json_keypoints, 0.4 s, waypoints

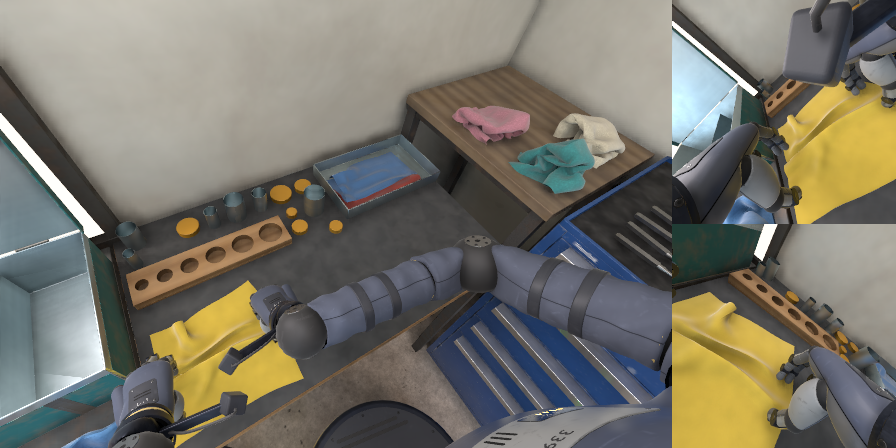R 416 221 16, 0 4 -100, 98 21 1, 42, tips 14 15 125, 24 70 126, 7 73 126, -10 40 66, -21 39 60. L 329 390 64, 4 7 -100, -98 -20 -6, 55, tips 15 -12 124, 23 -82 126, 6 -82 125, -10 -40 66, -22 -40 60. Base. Camera 170 213 665, 55 -26 -80, -33 -94 8
{"right": {"points": [415.6, 215.9, 135.7, 385.6, 214.1, 15.5, 446.0, 227.3, 16.2], "thumb": [14.2, 14.8, 125.1], "index": [23.9, 70.0, 125.7], "middle": [6.6, 73.3, 125.6], "ring": [-9.7, 40.2, 66.3], "little": [-20.9, 38.7, 59.6]}, "left": {"points": [323.2, 381.3, 183.4, 291.9, 382.2, 61.7, 365.2, 396.9, 66.0], "thumb": [15.1, -12.0, 124.2], "index": [23.3, -82.0, 125.7], "middle": [6.0, -81.7, 125.2], "ring": [-9.8, -40.3, 66.5], "little": [-21.7, -39.5, 60.0]}, "base": [0.0, 0.0, 0.000]}

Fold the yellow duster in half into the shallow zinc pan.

{"right": {"points": [422.2, 215.9, 131.0, 410.9, 218.6, 11.0, 434.3, 223.6, 11.3], "thumb": [17.2, 43.5, 118.2], "index": [22.5, 57.1, 122.2], "middle": [5.5, 61.7, 121.8], "ring": [-9.7, 40.2, 63.3], "little": [-20.9, 39.2, 57.1]}, "left": {"points": [323.6, 381.1, 182.8, 292.5, 382.8, 60.9, 366.2, 397.5, 65.6], "thumb": [15.1, -11.5, 124.3], "index": [23.3, -82.2, 125.8], "middle": [6.0, -81.9, 125.2], "ring": [-9.9, -40.8, 65.8], "little": [-21.5, -39.5, 60.0]}, "base": [0.1, 0.0, 0.001]}
